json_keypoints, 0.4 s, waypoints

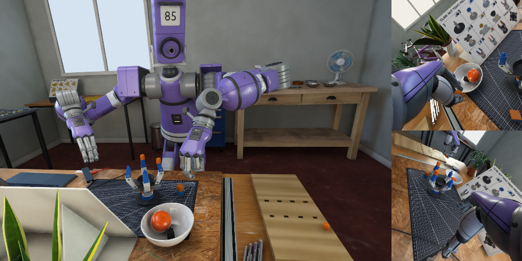R 416 -258 171, 0 -1 -100, 70 71 -1, 96, tips 15 -12 123, 21 106 124, 4 106 125, -13 107 122. L 536 138 163, -4 -2 -100, -94 33 3, 6, tips 14 -34 124, 24 -55 126, 6 -56 125, -10 -42 56. Base. Camera 1081 223 479, -94 -11 -32, -11 99 -4
{"right": {"points": [416.5, -257.2, 290.8, 375.5, -299.4, 171.2, 457.0, -216.8, 170.4], "thumb": [15.1, -12.1, 123.0], "index": [21.1, 105.7, 124.2], "middle": [4.0, 106.4, 125.3], "ring": [-12.5, 106.8, 121.6]}, "left": {"points": [540.2, 140.2, 283.3, 523.6, 142.4, 163.8, 548.1, 133.8, 163.1], "thumb": [14.2, -34.5, 124.1], "index": [23.6, -55.2, 126.0], "middle": [5.8, -55.8, 125.0], "ring": [-10.0, -42.3, 56.2]}, "base": [0.0, 0.0, 0.000]}

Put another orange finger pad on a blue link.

{"right": {"points": [416.6, -257.4, 290.9, 375.7, -299.4, 171.2, 457.2, -216.9, 170.5], "thumb": [14.9, -12.0, 123.1], "index": [21.1, 105.6, 124.3], "middle": [3.9, 106.3, 125.3], "ring": [-12.6, 106.7, 121.6]}, "left": {"points": [529.0, 47.1, 301.1, 514.4, 48.2, 181.6, 532.4, 39.6, 181.0], "thumb": [16.6, -45.4, 120.7], "index": [21.8, -47.3, 123.1], "middle": [6.4, -52.3, 123.4], "ring": [-9.9, -41.6, 56.8]}, "base": [-0.1, 0.0, 0.000]}
